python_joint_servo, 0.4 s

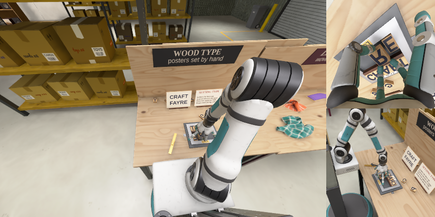R joints 27 19 139 0 22 -26, 366 -154 68, 0 0 -100, 100 -2 0, 51, tips 0 -34 147, 101 -33 138, 20 27 147, -20 27 147, -107 -35 135. Torso joints 743. Base. Camera 18 177 835, 64 -7 -77, -11 -99 0
arm.servo_j([0.468, 0.337, 2.419, 0.002, 0.386, -0.455])
arm.gripper.move(0.051)
arm.move_thumb(0.000, -0.034, 0.147)
arm.move_index(0.101, -0.033, 0.138)
arm.move_middle(0.020, 0.027, 0.147)
arm.move_ring(-0.020, 0.027, 0.147)
arm.move_little(-0.107, -0.035, 0.135)
torso.move(0.743)
base.move(0.000, 0.000, 0.000)

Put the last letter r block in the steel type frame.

arm.servo_j([0.466, 0.351, 2.415, 0.002, 0.376, -0.445])
arm.gripper.move(0.036)
arm.move_thumb(0.000, -0.030, 0.146)
arm.move_middle(0.018, 0.025, 0.146)
arm.move_ring(-0.018, 0.023, 0.146)
arm.move_little(-0.106, -0.035, 0.135)
